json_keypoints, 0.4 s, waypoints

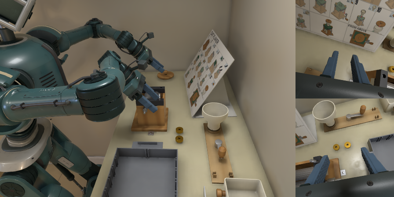R 465 -62 177, 64 -13 -76, -19 -98 0, 70. L 527 224 176, 71 -3 -70, -4 -100 1, 29. Base. Camera 420 -754 618, 3 85 -52, 99 -8 -8
{"right": {"points": [388.0, -46.8, 267.3, 473.8, -17.6, 176.6, 456.5, -106.3, 176.8]}, "left": {"points": [441.5, 227.3, 260.0, 525.9, 199.2, 175.9, 527.8, 248.1, 175.6]}, "base": [0.0, 0.0, 0.000]}

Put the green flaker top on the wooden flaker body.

{"right": {"points": [423.7, -142.8, 266.6, 511.4, -113.3, 177.7, 494.1, -202.0, 177.3]}, "left": {"points": [441.6, 227.1, 260.1, 526.0, 199.1, 176.0, 527.9, 247.9, 175.7]}, "base": [-0.1, -0.2, 0.000]}
